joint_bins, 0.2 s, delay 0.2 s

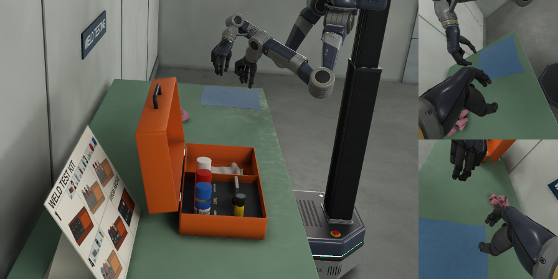R joints -4 33 -7 87 32 -93 -42, 514 -40 150, 0 0 -100, 46 89 0, 50, tips 15 14 124, 24 79 125, 6 79 125, -10 40 66, -22 40 60. L joints 64 51 -80 107 76 -78 -37, 414 146 158, 0 0 -100, -32 95 0, 50, tips 15 -14 124, 24 -79 126, 6 -80 125, -10 -40 66, -22 -40 59. Torso joints 636. Base. Camera 617 2332 837, -2 -92 -40, -100 0 7

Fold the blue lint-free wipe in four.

132 115 131 142 117 133 139 132 128 128 128 128 128 128 128 128 128 128 128 128 128 128 128 122 123 122 131 104 136 161 132 128 128 128 128 128 128 128 128 128 128 128 128 128 128 128 128 128 128 128
